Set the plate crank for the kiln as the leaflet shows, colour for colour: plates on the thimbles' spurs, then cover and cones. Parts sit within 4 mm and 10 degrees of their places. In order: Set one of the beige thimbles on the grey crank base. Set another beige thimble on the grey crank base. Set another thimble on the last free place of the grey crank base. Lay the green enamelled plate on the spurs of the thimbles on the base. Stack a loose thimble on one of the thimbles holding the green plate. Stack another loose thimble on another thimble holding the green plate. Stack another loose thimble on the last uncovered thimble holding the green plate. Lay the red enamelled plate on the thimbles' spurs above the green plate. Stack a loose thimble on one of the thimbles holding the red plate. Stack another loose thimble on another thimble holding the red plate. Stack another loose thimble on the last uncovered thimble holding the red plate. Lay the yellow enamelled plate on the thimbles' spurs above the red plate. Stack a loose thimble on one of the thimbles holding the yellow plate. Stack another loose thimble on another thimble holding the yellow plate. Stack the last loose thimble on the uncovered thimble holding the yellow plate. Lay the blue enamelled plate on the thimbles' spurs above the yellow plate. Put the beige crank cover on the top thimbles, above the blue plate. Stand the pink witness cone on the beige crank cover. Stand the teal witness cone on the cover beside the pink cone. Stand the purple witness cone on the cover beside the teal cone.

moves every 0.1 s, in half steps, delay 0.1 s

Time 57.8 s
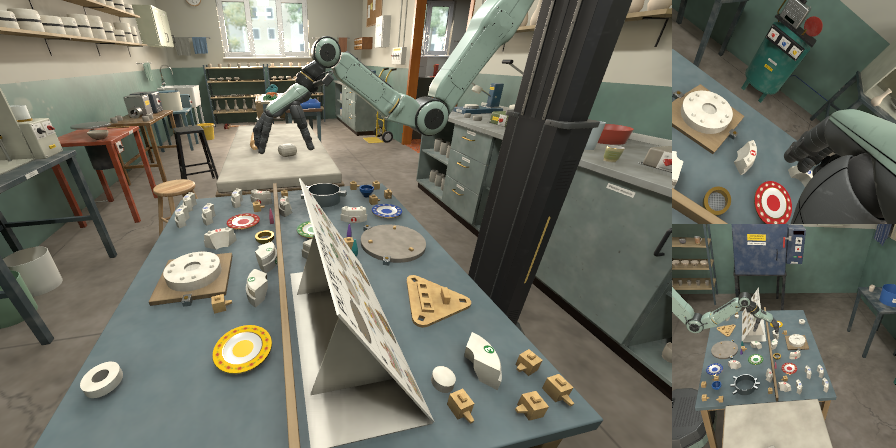C529 R463555464500600500402500481115t519487648i527625649m505626650r484626645e566539486

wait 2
Ri501500500m501500500r500488501
Ri502500500m502500500r500451492
Ri503500500m502500500r502430465
Rm502500500r503441438
Rr504473445
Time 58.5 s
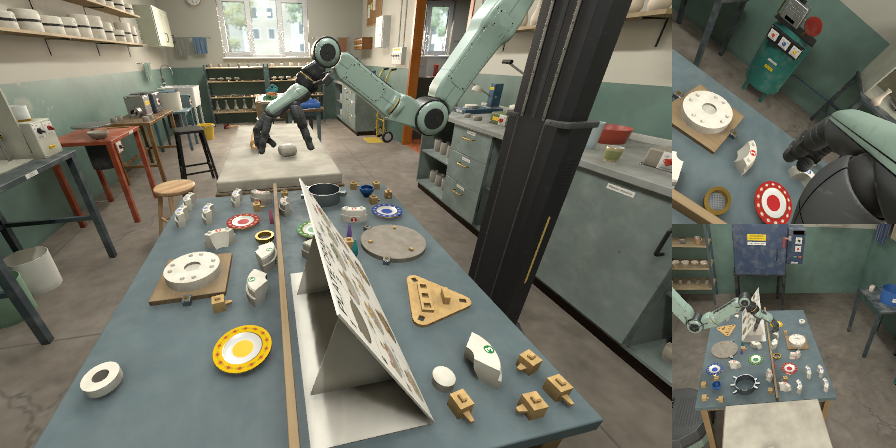C529 R463555464500600500402500481115t519487648i529625649m507626650r483575635e566539486

hold
Rr500500491
Ri500499500
R510504490502494501500t500504501i500494501m500496500
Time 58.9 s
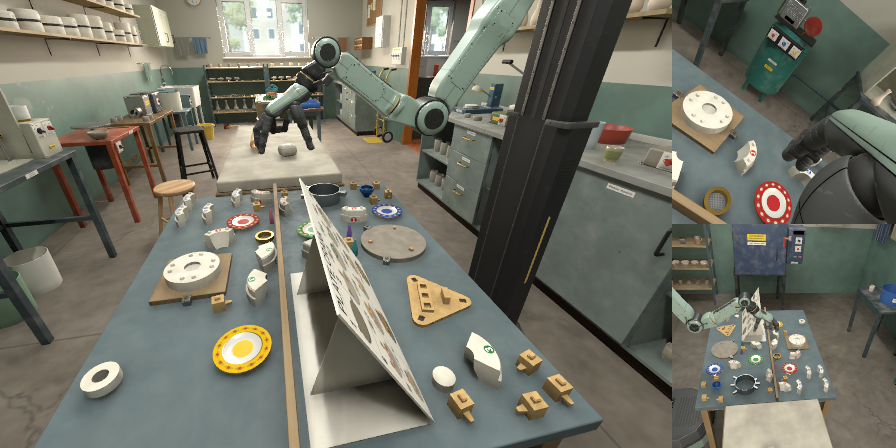C529 R463555464500600500402500481115t519487647i530625649m508626650r487548580e566539486

R526510472504484501500t500507501i500491501m500493500
R548516451508472503500t500510501i500489500m500490500
R569524431509462504500t500510500i500489500m500489500
R580528419513454506500t500510500i500490500m500489500
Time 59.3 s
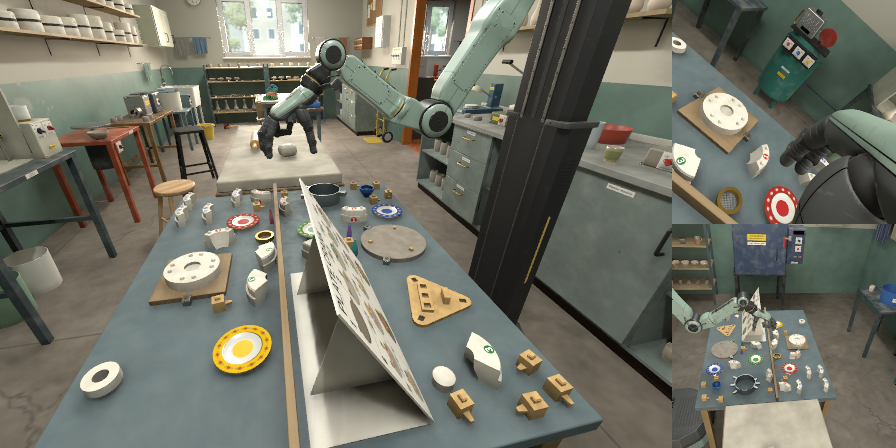C529 R469557458498600503405500469103t520494649i530615650m508619650r487548580e571541485

R582530416513452509500t500510500i500490500m500489500
R582532416513454509500t500511500i500490500m500490500
R581532417513458509500t500511500i500489500m500489500
R581534417509464508500t500511500i500489500m500489500
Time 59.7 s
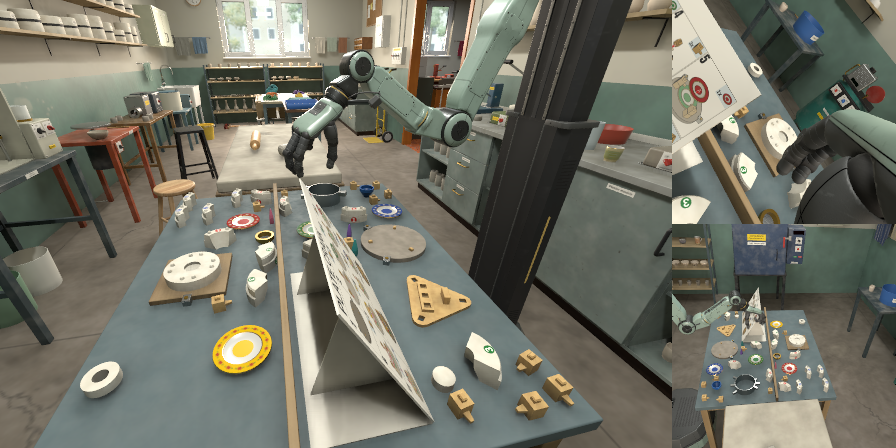C529 R486563440489599512422499438077t520507649i530602650m508605650r487548580e584547481

R581538417505472506500t500510500i500489500m500489500
R578540418505476503500t500510500i500495500m500494500
R577538420503478502500t500507500i500497500m500495500
R578538418502480504500t500502500m500496500
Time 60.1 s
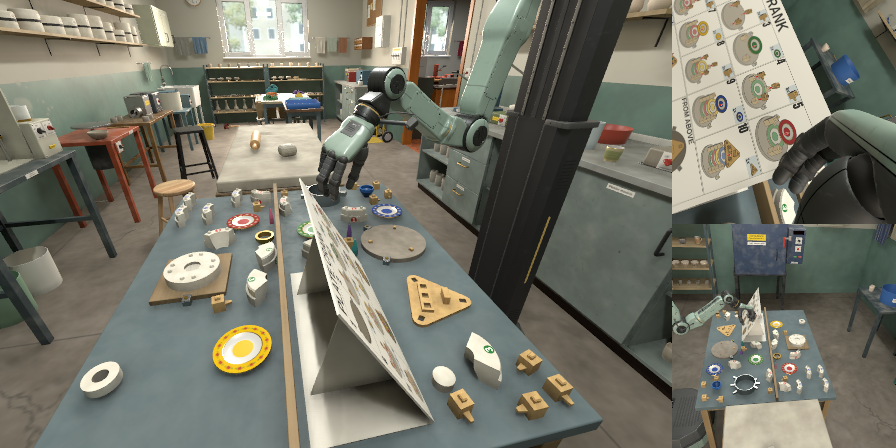C529 R503571421480597515438500421051t520520649i530589650m508592650r487548580e596550480

R577540420502482504500t500499500m500499500
R577540420501482503500t500505499i500496499m500497499r500500499
R577540420501482503500t500501500i501500500m500499500r499500500
R577538420501484503500t500503500i500499500m500498500r500500499
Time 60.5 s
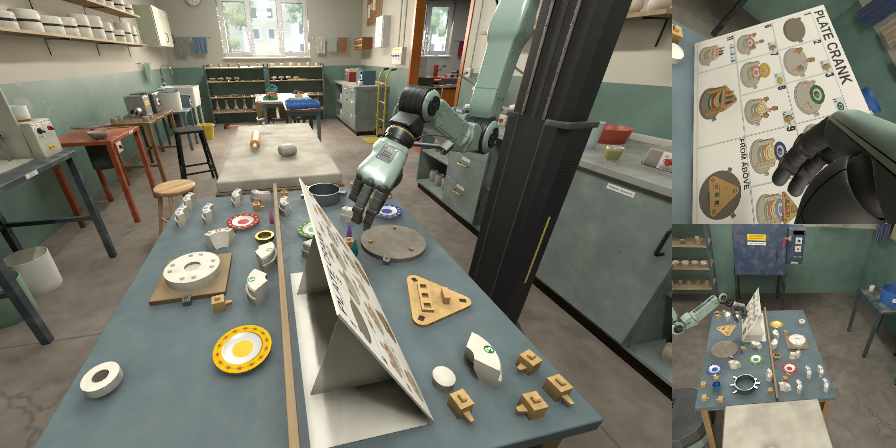C529 R520580403475596514451500413046t520523649i530587650m508589650r487548580e604551480

R577538420501484503500t500499500i500502500m500500501r500500501
R577540420499482502500
R575540418499482502500i500501500
R574538420501484503500
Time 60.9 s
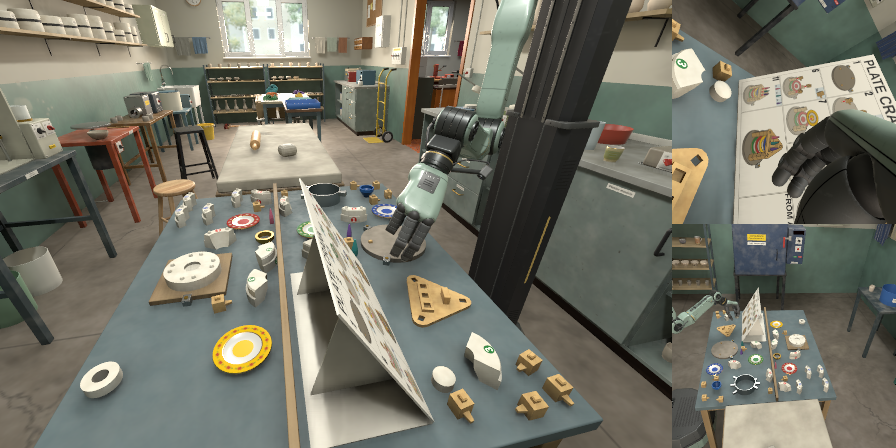C529 R537589384471595512462500407044t520525648i530588650m508588650r487548580e608551477

R573536422499484502500
R562532434499486502500
R544522453499490502500
R525512474
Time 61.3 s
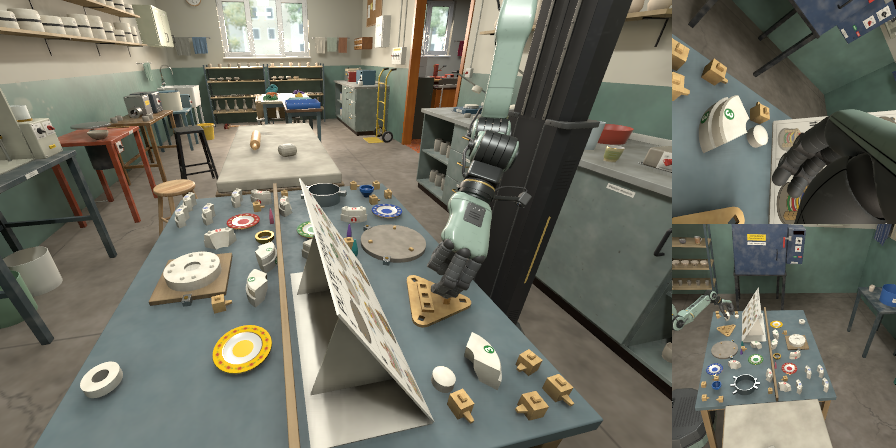C529 R553597367467594510474501404044t520524648i530588650m508588650r487548580e609550471

R508504491498498499500
hold
R497500501
hold
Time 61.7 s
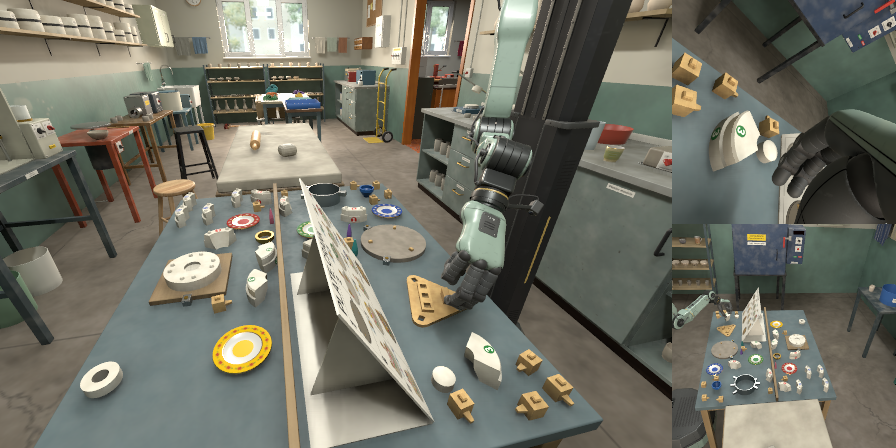C529 R556598364467594509476500403044t520524648i530588650m508588650r487548580e609550469

B503500503
B510500512
B520500525
R497502498 B529501536
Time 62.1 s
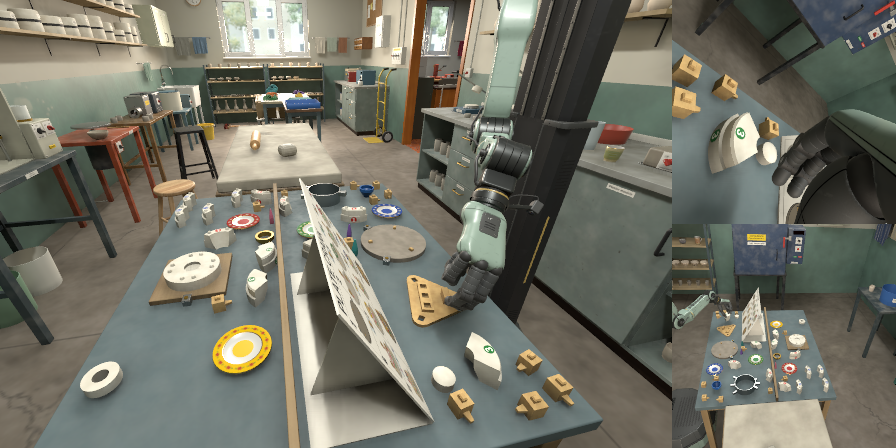C529 R557598362466594508477500403044t520524648i530588650m508588650r487548580e608550468

B537502545
R500502497 B543502551
B547502555
B548503558
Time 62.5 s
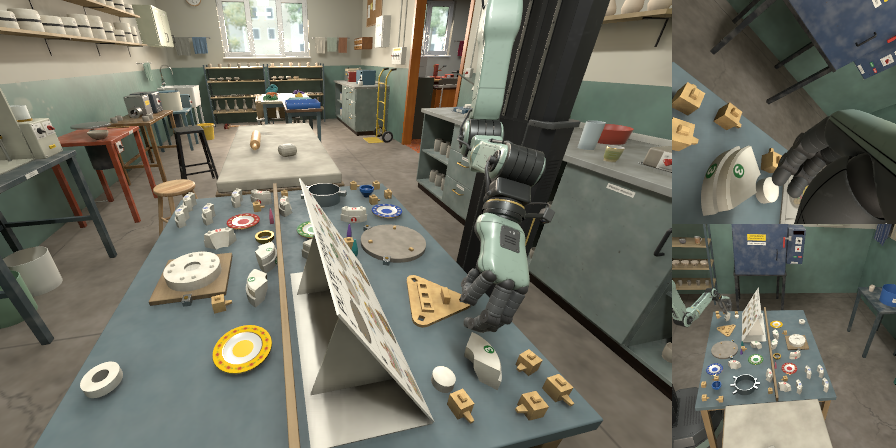C529 R560598348466594503490500400044t520524648i530588650m508588650r487548580e597550460

B548503559
B546502554
B541502548
B534502542
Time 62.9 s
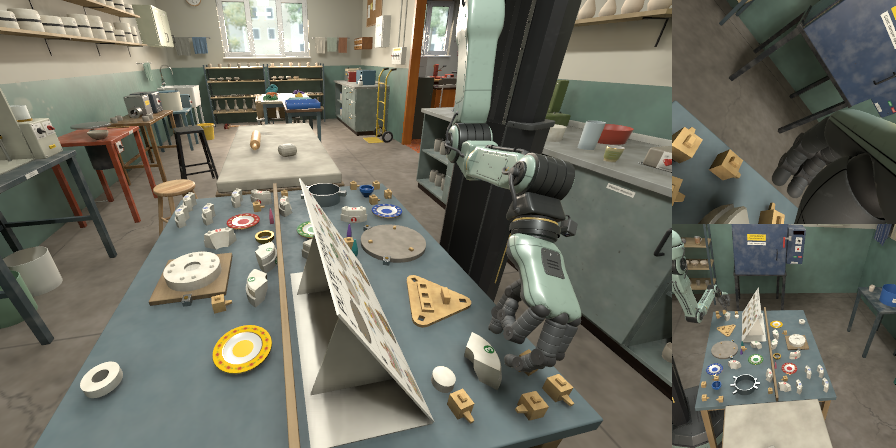C529 R567598331466594497508500400044t520524648i530588650m508588650r487548580e584550448

B527501532
B518501520
R499498503 B508501510
hold
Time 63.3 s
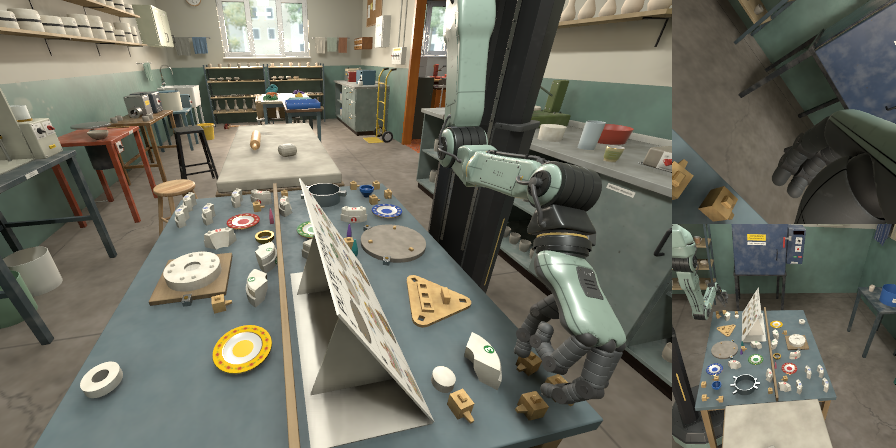C529 R573599321466594494519500402044t520524648i530588650m508588650r487548580e577550439

hold
R501498502
hold
hold
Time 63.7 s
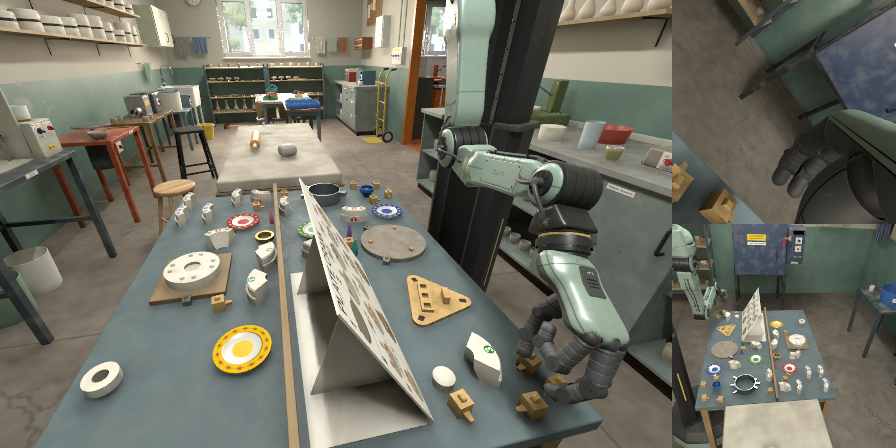C529 R573598321466594494519500402044t520524648i530588650m508588650r487548580e577550439

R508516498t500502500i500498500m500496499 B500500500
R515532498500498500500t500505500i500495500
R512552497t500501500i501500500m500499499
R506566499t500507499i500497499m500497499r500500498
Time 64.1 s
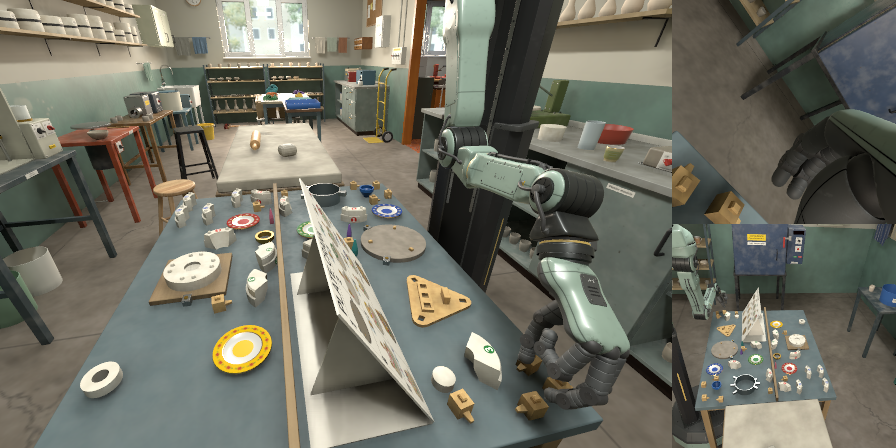C529 R575602321466594494520500402040t520526648i530586650m508585650r487548580e577550439

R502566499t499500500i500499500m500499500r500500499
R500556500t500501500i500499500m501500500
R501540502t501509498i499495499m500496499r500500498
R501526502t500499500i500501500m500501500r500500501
